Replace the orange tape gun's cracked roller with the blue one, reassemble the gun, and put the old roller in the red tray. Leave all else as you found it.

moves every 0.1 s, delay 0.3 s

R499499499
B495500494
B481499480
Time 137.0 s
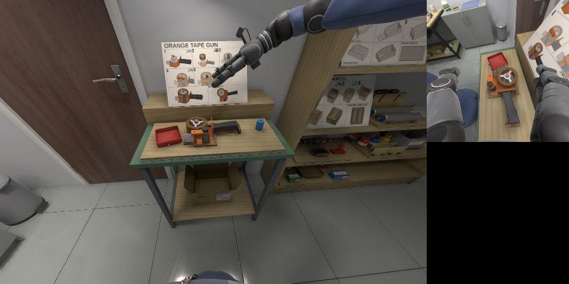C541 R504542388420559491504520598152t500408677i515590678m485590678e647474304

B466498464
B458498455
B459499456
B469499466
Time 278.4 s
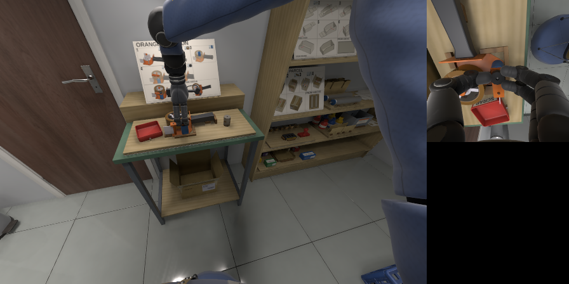C541 R466589388500600500494500400016t500477659i515514660m485518660e564473344

R499500500500539500500e497498499
R499500500501539500500
R499500500501539499500i500494497m500491496e500507504
R500500500500539500500e498500500
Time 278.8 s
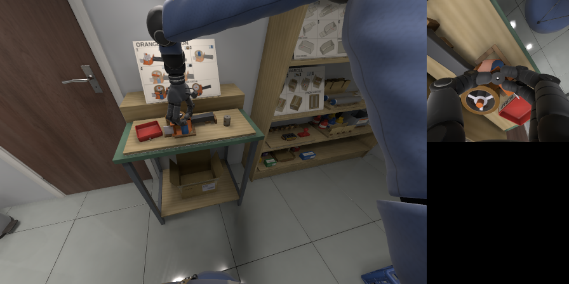C541 R466589388500600500441500419016t500478659i515514660m485518660e565476346

R500500500500539500500e498497499
R500500501500539500500e499503502
R499500501500534500500e498500500
R499500501500524500500m500489495e496495497
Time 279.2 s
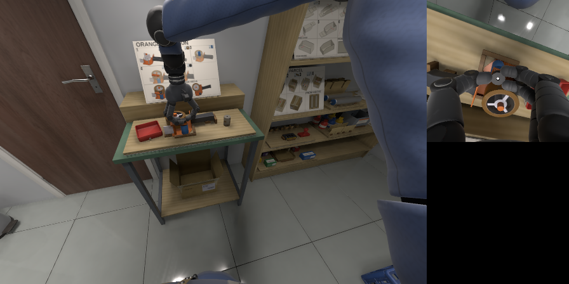C541 R466589388500600500407500464016t500478659i515513660m485519661e565476346

R500500502500516499500
R499499499500497500500i500499500m500488495e500503502
hold
hold
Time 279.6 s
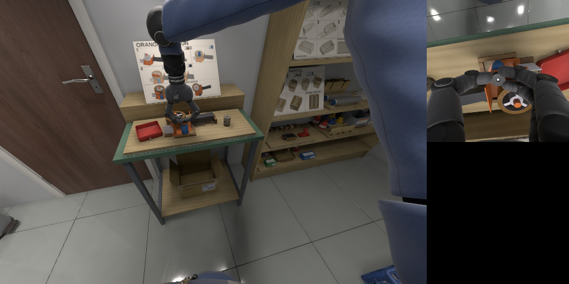C541 R466589388500600500400500502013t500479658i515509658m485519660e564475346

hold
hold
Rt500505498i500499500m500491496
Rt500502499m500497499
Rt500499500i500501500m500501500
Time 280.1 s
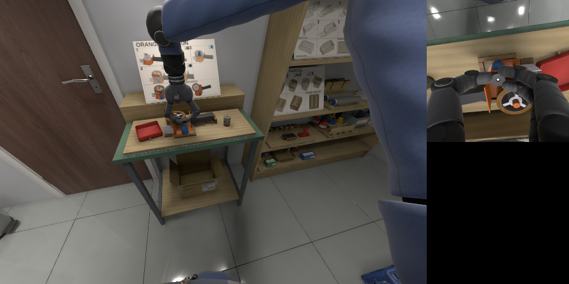C541 R466589387500600500400500494014t500478659i515510659m485520661e565476346

R499497500t500498500i500502500m500502500
R500486500501495500500t500497500i500504500m500503500
R502474500503488501500t500496500i500505500m500504500
R511474500506474502500t500492500i500517500m500508500
R522483501508461502500t500495500m500505499e529479481
R529493502510454500500i500511500e535481480
R531499503512452499500e539485482
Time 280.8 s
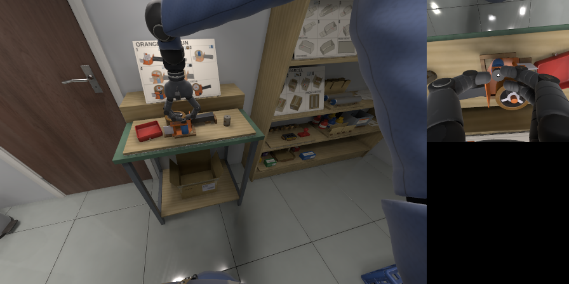C541 R467583388499600503402499482022t500474659i515514660m485524661e569470341

R531502503513452498500e539488482
R532502503513452496500t500501500e539490481
R532502502514452494500e538492481
R531501502515453493500e537493481
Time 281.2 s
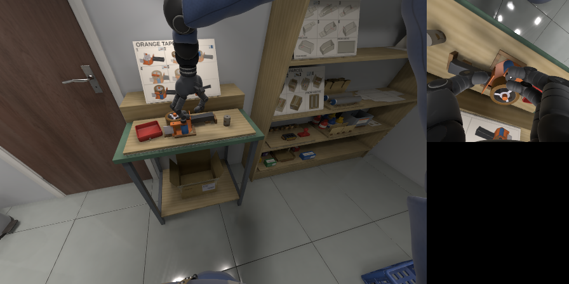C541 R479581390492598515435507424035t500470659i515528660m485528660e584462333

R531501502516455492500e535494481
R530502502516456490500e534496482
R529502502516457489500e532498482
R529502503517459488500
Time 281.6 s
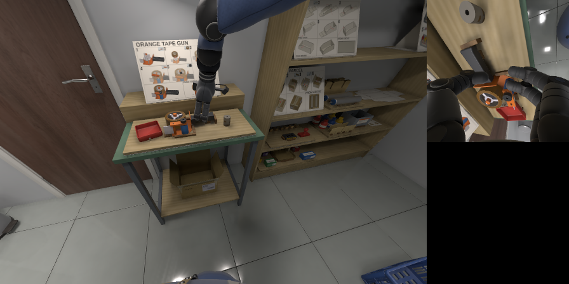C541 R492582392485595528500529404034t500471659i515528660m485528660e599458324

R528501503517461487500
R528502502517462486500e531503484
R527502502518464485500
R526502502518465484500
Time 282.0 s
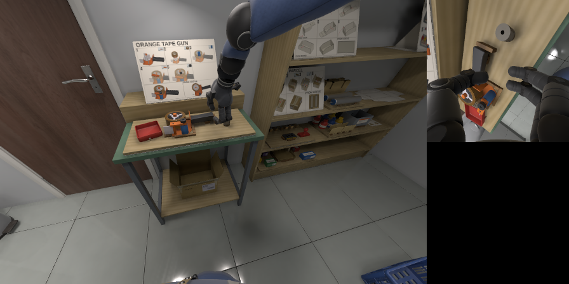C541 R505583394479589540560544433034t500471659i515528660m485528660e613457316

R525503502518466483500e529509487
R520504504519467482500e524508489
R515505504519467481500e521510494
R508506504518470482500e527524503
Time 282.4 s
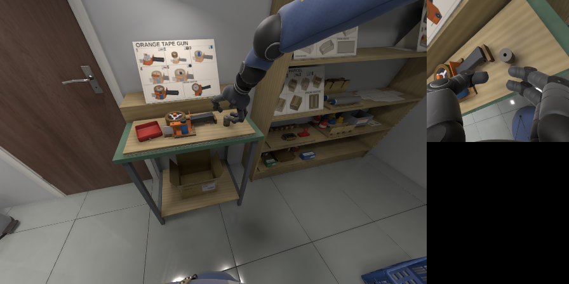C541 R517584395474583550592537486034t500471659i515528660m485528660e625459310

R503506504516475484500e535541513
R501505503510485489500e528538513
R500501501504494496500e514520506
hold
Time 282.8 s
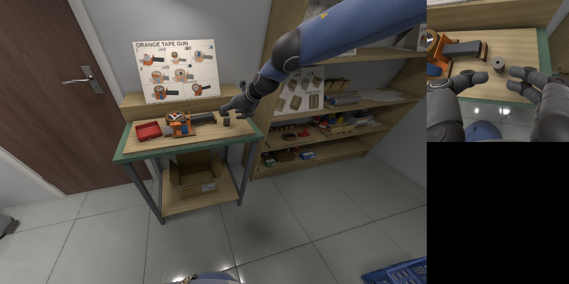C541 R522587398470575559593509536034t500471659i515528660m485528660e636468311

R497498498501500500500
R498499499
Rt500498500i500502500m500502500
R497505504t500497500i500503500m500503500e504513508
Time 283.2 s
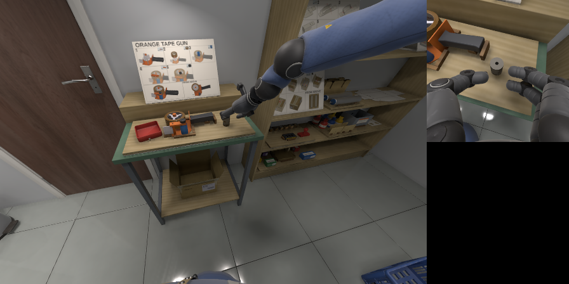C541 R522587398469573560589500545034t500471659i515528660m485528660e638472312

R493513510t500497500e504527520
R490520516e506539528
R489523519e504541529
R491520516e500530522
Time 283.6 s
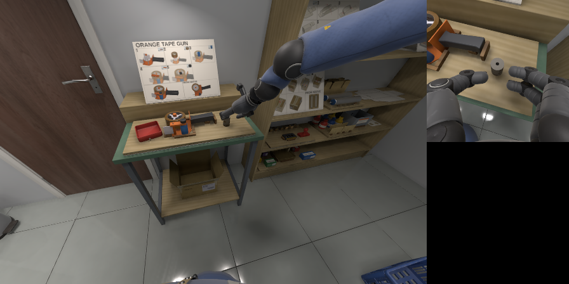C541 R521589400469573561589500545038t500469659i515530660m485530660e639477316

R493513511e497517514
R495505505
hold
hold
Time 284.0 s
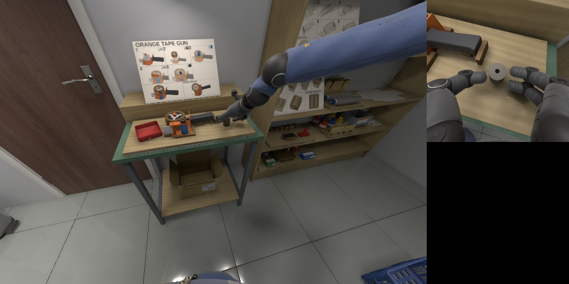C541 R518598407469573560589500545040t500468659i515531660m485530660e638488325

Rt500503500i500499500m500499500
Rt500507500i500495500m500495500
Rt500506500
Ri500495500m500495500
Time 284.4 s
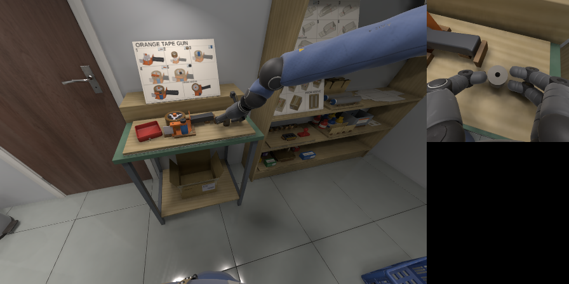C541 R517599408469573561589500545040t500468659i515531660m485530660e638489326

Rt500502500i500495500m500495500
Ri500500501m500495500
Rt500497500i500501500m500495500
Rt500500499i500498499m500499499
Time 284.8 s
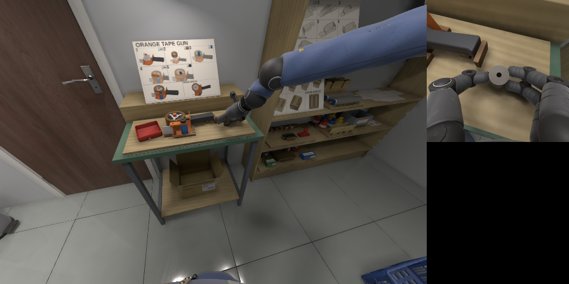C541 R517599408469573561589500545029t500474659i515526660m485525660e638489326

Rt500504497i500496498m500497498
Rt500508496i500493497m500496497
Rt500506497i500495498m500496498
R499498499t500506498i500494498m500494498
R499497499
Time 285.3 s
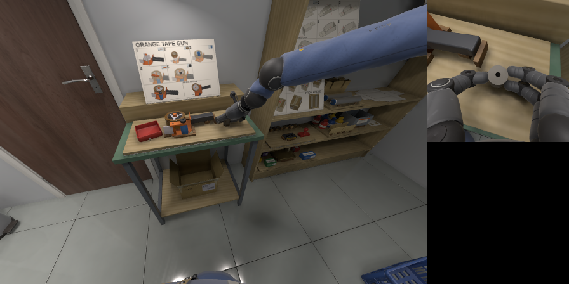C541 R517599408469573561589500545027t500474658i515524659m485523660e638489326

R499489499
R498478499
R491472498500501500500
R481473496499502499500
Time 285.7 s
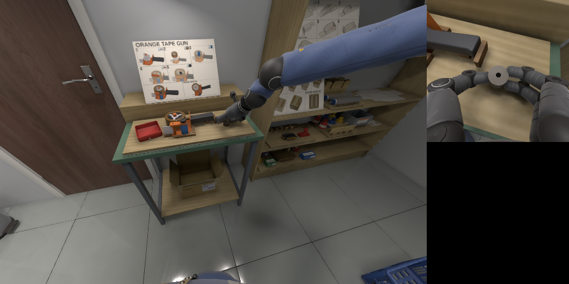C541 R517599408469573561589500545026t500474658i515523659m485523660e638488325

R468479495499505499500e462475510
R454486492499507499500e445473518
R447491491499508499500e435474522
R446492491499508499500e432477520
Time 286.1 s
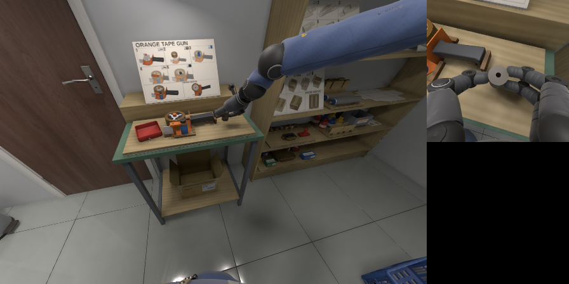C541 R512588407470574561590500543026t500474658i515523659m485523660e629479325

R447491491500508500500e431479516
R447491490500508500500e431482512
R447491490500508499500e430485509
R447492490500508499500e430488507
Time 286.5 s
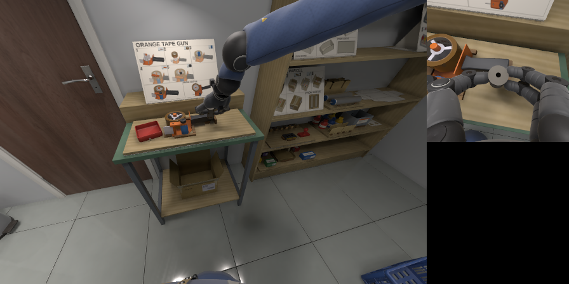C541 R491585404478575563594500533026t500474658i515523659m485523660e601469333

R446491491500508500500e431491504
R446491491500508500500e432493501
R447492491501508500500e432496498
R447492491501508500500
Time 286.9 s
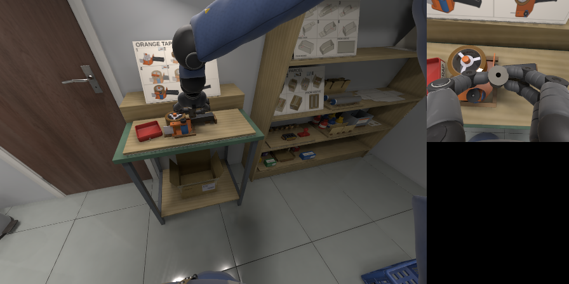C541 R469582400486575565598500521026t500474658i515523659m485523660e571462335

R447491490501508500500t500506498m500493496
R447491491502508500500
R447492490502508499500
R448493490502508499500e436506486
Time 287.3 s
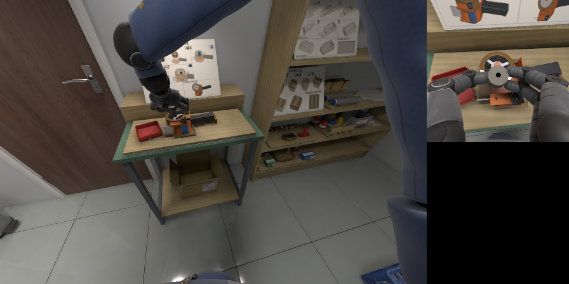C541 R447579396494575566600500509026t500474658i515523659m485523660e543461333

R457506492502506500500e449516496
R471524495501504500500e467534515
R486533498e484541526
R496530499e493531521
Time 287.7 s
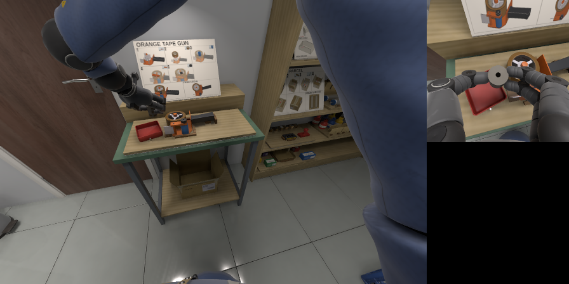C541 R426576393502574568600500497026t500474658i515523659m485523660e517464329

R501517498501500501500
hold
R500499498
hold
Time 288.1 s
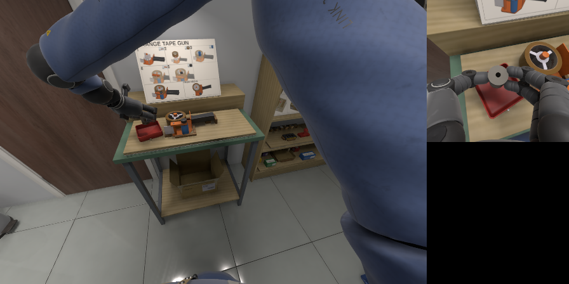C541 R420589392504574567600499495026t500474658i515523659m485523660e512476336

R500499500
hold
hold
R501498499
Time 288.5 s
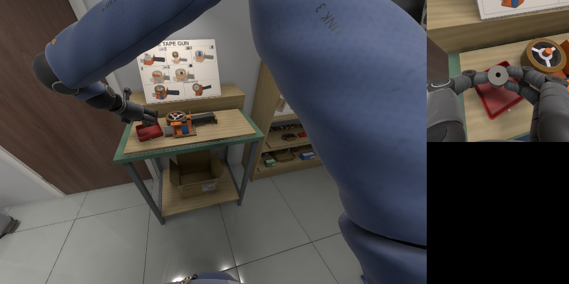C541 R420590392503573568600500495026t500474658i515523659m485523660e512477336

hold
hold
hold
R500507500
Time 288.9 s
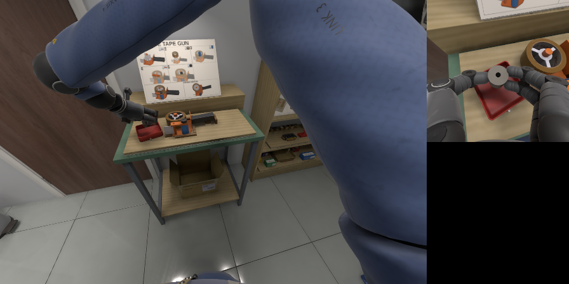C541 R420590392503573568600500495026t500474658i515523659m485523660e513477336

R500515500
R499518500
R500515499
R500511499
R500507499
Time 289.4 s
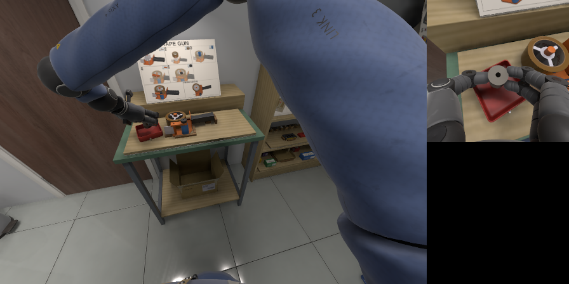C541 R420594392503573568600500495026t500474658i515523659m485523660e511480338

hold
hold
R501499499
hold
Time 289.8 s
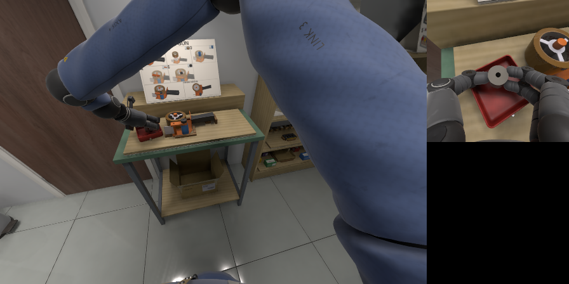C541 R420599392503573568600500495026t500474658i515523659m485523660e510482339

hold
hold
R500499498
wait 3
Rt500503499i500497499m500496498
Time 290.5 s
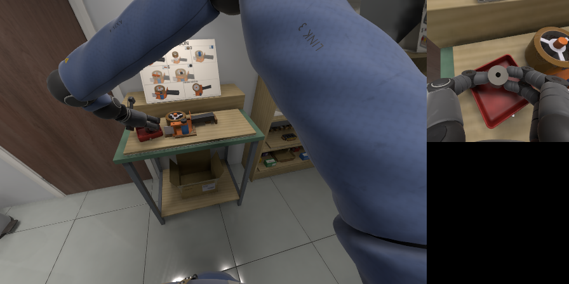C541 R420599392503573568600500495026t500474658i515523659m485523660e510482339

Rt500501500i500499500m500499500
Rt500498500i500502500m500502500
Rt500497500i500503500m500503500
Ri500503500m500503500
R500498498
R500488489m500502500
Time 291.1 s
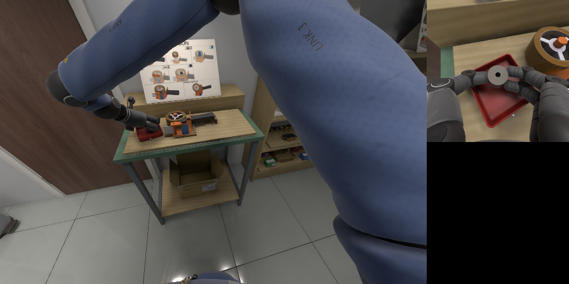C541 R420599392503573568600500495029t500473658i515524660m485524660e510482339

R499476480i500501500m500502500
R499462474
R499454473
R499449476
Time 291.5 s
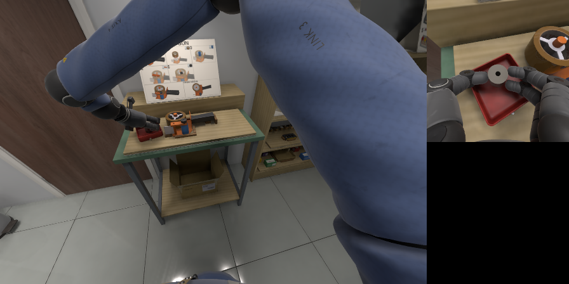C541 R420596389503573568600500495033t500471658i515527660m485526660e511478337

R499449479e506471479
R499457484e504470475
R499467489e502477480
R499482494
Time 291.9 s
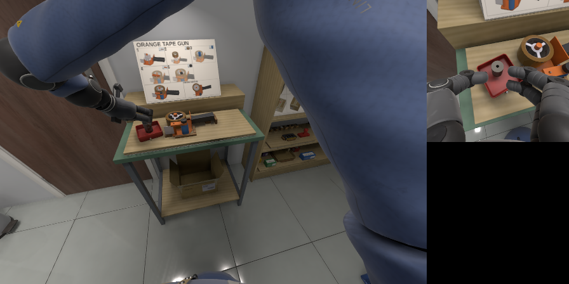C541 R420577379503573568600501495034t500471658i515527660m485528660e514466329

hold
hold
hold
hold
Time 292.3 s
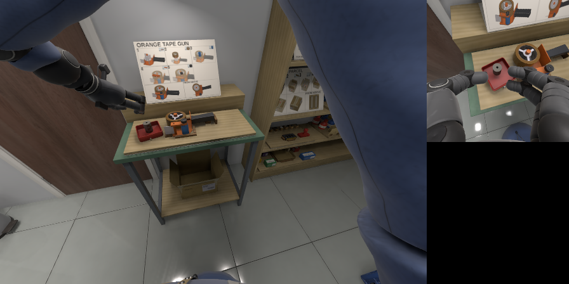C541 R419566375503573568600500495034t500471658i515527660m485528660e515460324

hold
hold
R500498499
hold
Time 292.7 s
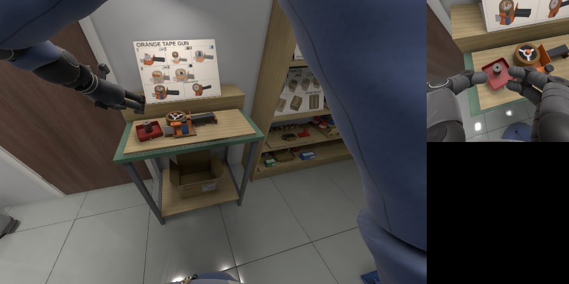C541 R419566375503573568600500495034t500471658i515527660m485528660e515460323

hold
R500499498
hold
hold
hold
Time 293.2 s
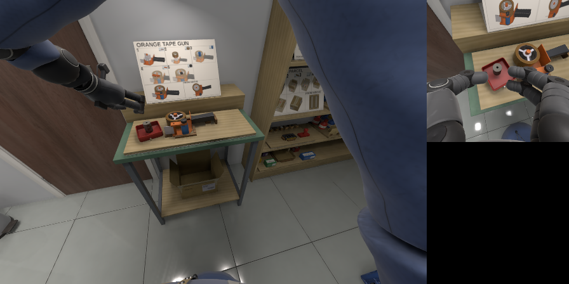C541 R419566375503573568600500495034t500471658i515527660m485528660e515460323

hold
hold
hold
hold
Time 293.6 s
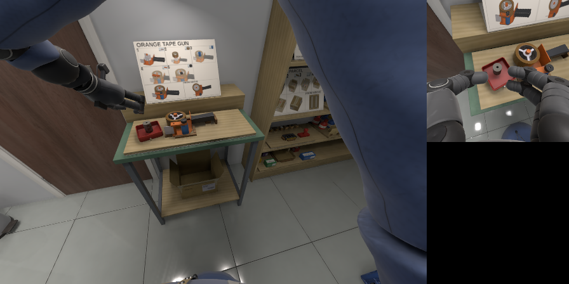C541 R419566375503573568600500495034t500471658i515527660m485528660e514460323

hold
hold
hold
hold
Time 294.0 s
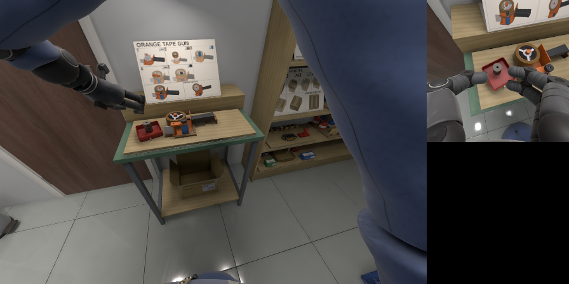C541 R419566375503573568600500495034t500471658i515527660m485528660e514460323

done
